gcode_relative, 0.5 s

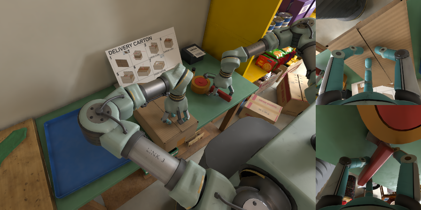R 445 -258 21, 0 0 -100, 9 -100 0, 57, tips 0 -3 139, 41 28 147, -47 32 147. L 405 93 127, 0 0 -100, -2 100 0, 29, tips 0 26 144, 19 -11 143, -18 -10 143. Base. Camera 103 377 733, 52 -35 -78, -57 -82 -2

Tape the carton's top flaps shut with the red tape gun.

T1 G91 G1 X0.0 Y0.0 Z0.0 A0.0 B0.0 C0.0 S42.2
T2 G91 G1 X-0.4 Y0.2 Z-0.3 A0.0 B0.0 C0.0 S47.3
T2 M100 (thumb) 0.0 4.4 1.6
T2 M100 (index) 6.4 -3.4 2.4
T2 M100 (middle) -6.2 -3.7 2.6
